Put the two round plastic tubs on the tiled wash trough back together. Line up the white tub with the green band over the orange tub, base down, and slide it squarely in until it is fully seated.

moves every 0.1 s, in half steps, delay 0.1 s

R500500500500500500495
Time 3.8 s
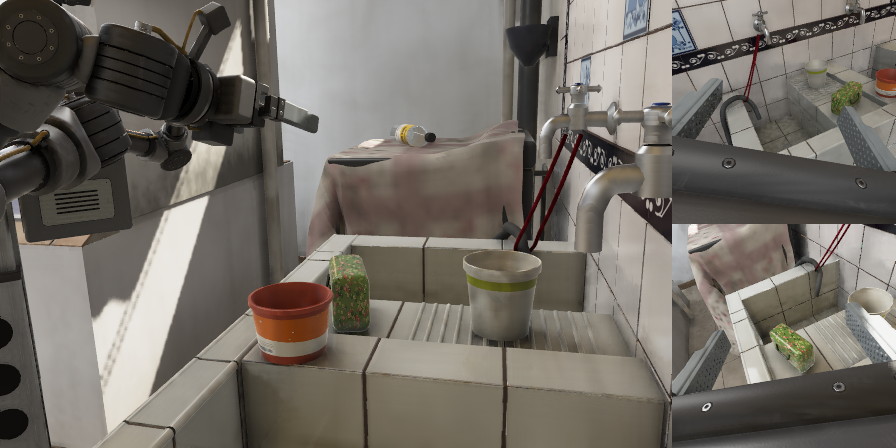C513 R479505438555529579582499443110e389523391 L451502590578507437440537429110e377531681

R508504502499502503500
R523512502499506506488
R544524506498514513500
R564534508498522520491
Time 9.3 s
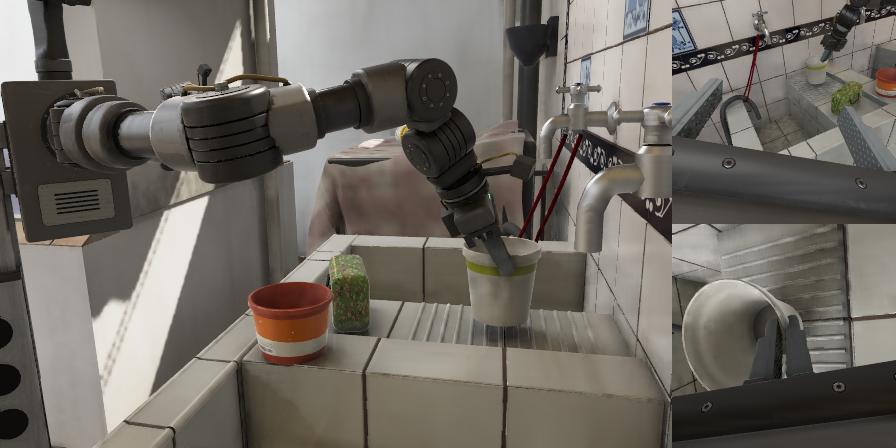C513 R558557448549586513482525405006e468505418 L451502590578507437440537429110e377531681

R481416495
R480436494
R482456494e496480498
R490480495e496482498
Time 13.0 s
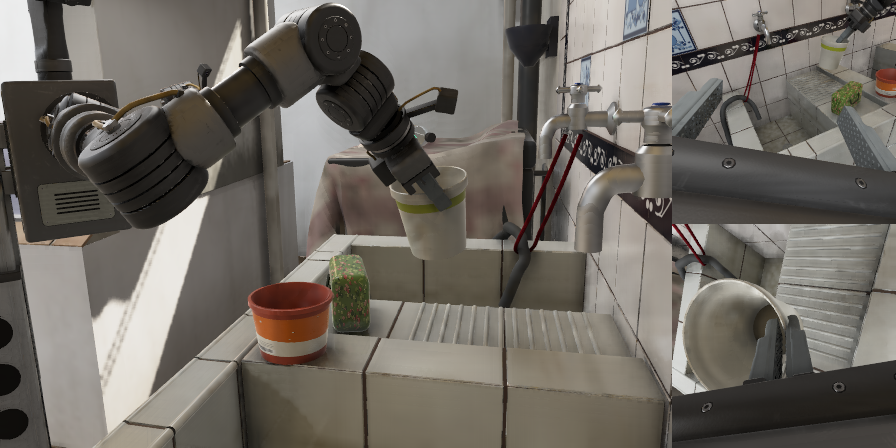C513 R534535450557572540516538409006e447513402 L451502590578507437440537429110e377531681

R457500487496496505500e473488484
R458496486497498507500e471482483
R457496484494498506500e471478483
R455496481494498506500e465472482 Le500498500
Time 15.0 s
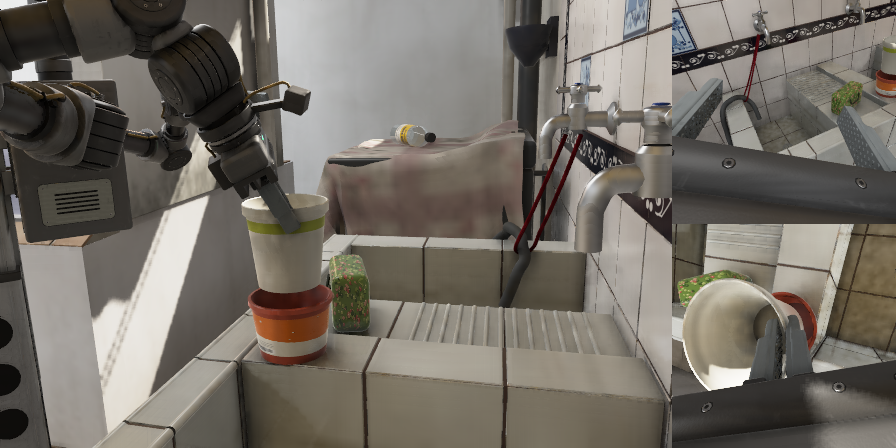C513 R483536427541587528513525404006e395485392 L451502590578507437440537429110e377531681

R500534500
R500552500
R498562501
R498566501
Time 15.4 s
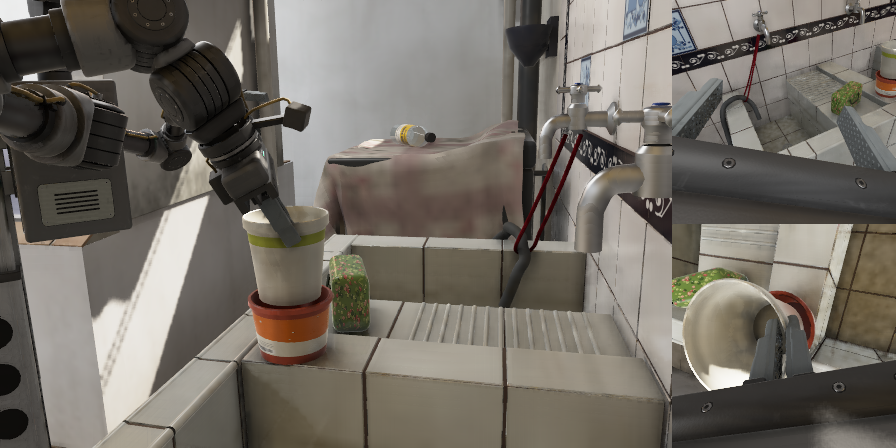C513 R483541427541587528513525404006e395487391 L451502590578507437440537429110e377531681

R498564501
R500556500
R500546500
R500534500
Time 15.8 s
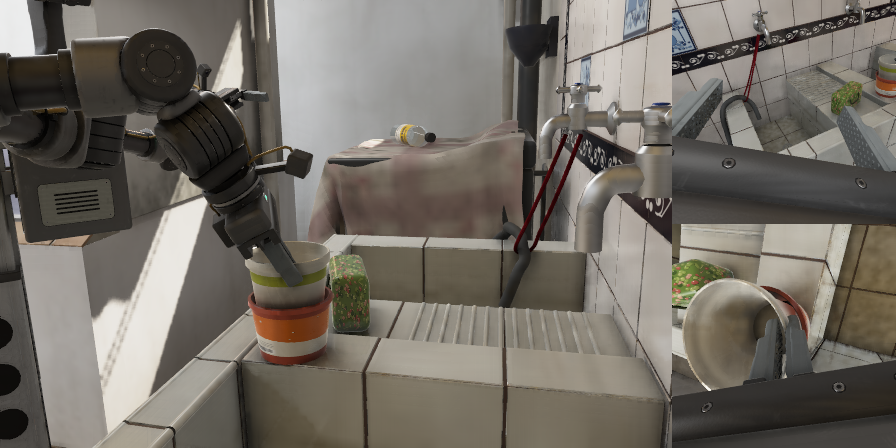C513 R483554427541586528513525404006e395492390 L451502590578507437440537429110e377531681

R498524501
R498512501
hold
hold
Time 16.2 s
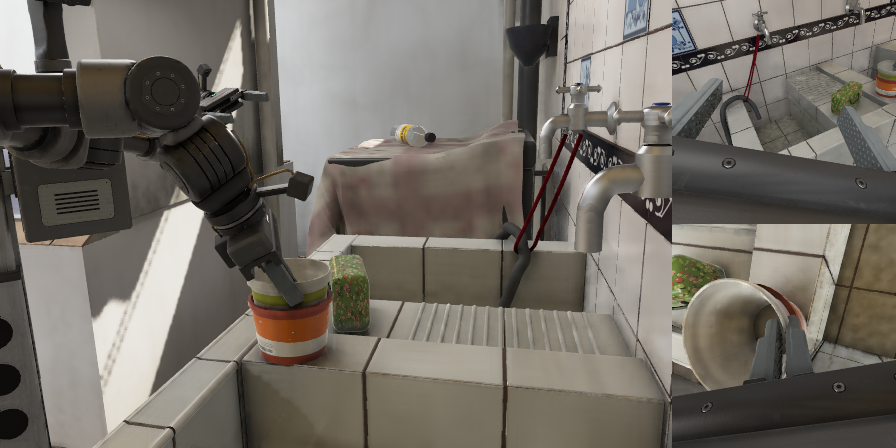C513 R483559427542586528513525404006e395494390 L451502590578507437440537429110e377531681

hold
R500504500500500500526
hold
hold
hold
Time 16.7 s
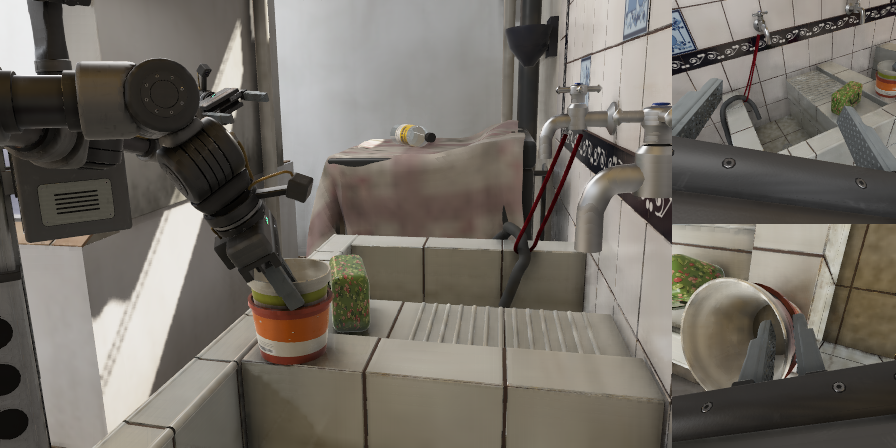C513 R483560427542586528513525404025e395494390 L451502590578507437440537429110e377531681

hold
hold
R496492498
R492480495
R485462491e480490503
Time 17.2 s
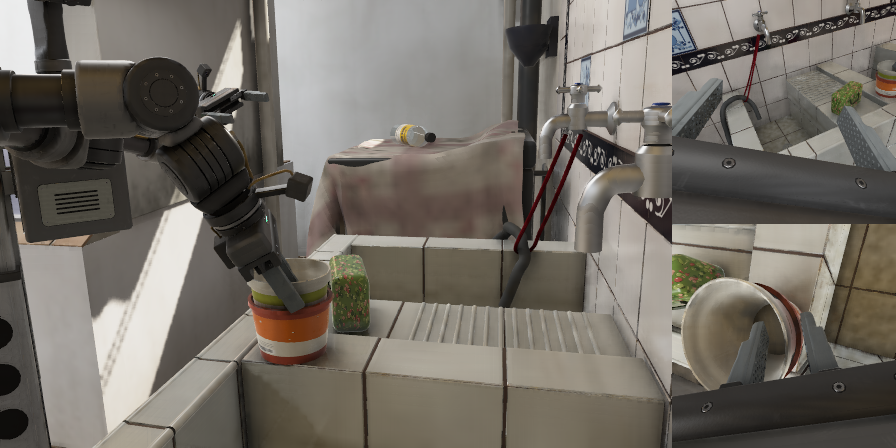C513 R483559427542586528513525404032e394494390 L451502590578507437440537429110e377531681

R479444485
R474428481500500500506
R471416480
R473414484501500502510
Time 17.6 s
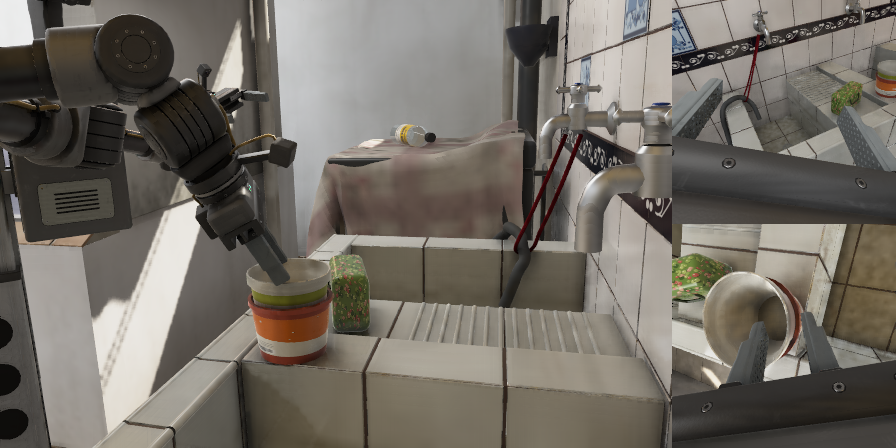C513 R478547424542586528513525404038e389490391 L451502590578507437440537429110e377531681

R477418486
R484432489
R490450492
R495470496
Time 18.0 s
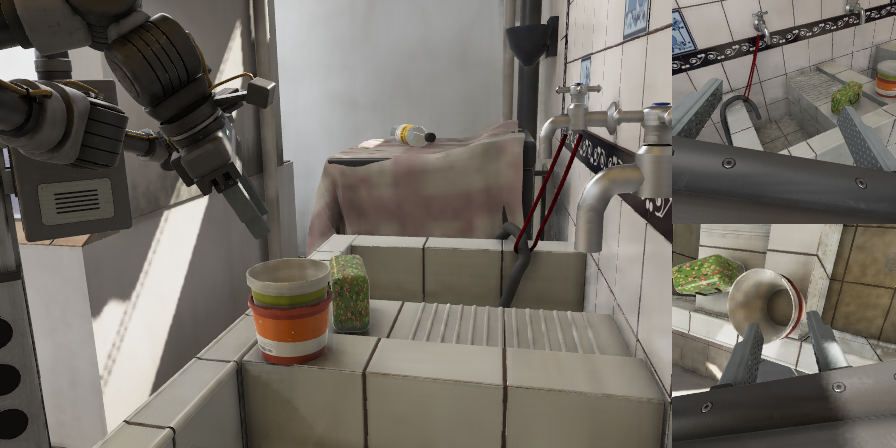C513 R474532421541586528513525404042e384482394 L451502590578507437440537429110e377531681

hold
R500498500500500500503
hold
hold
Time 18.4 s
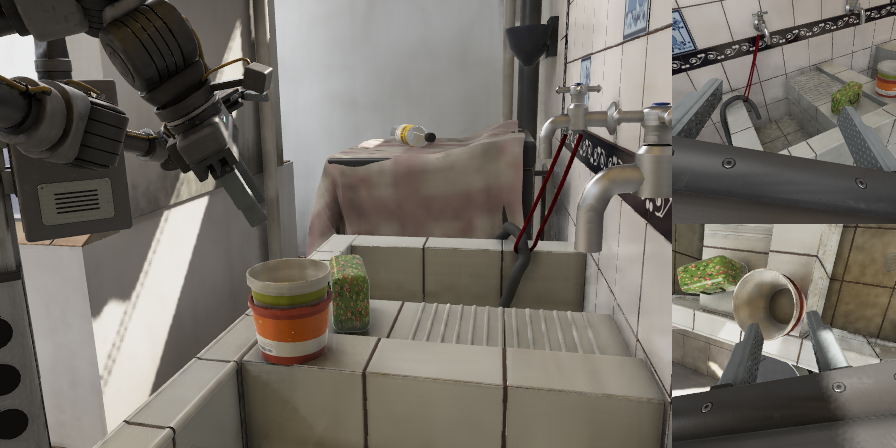C513 R474529421541586528513525404042e383479395 L451502590578507437440537429110e377531681

hold
hold
hold
hold
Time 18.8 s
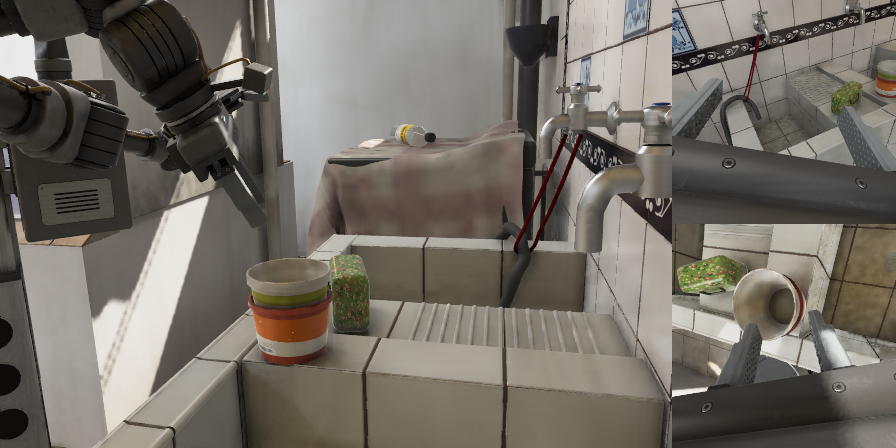C513 R474529421541586528513525404045e383479395 L451502590578507437440537429110e377531681

hold
hold
hold
hold
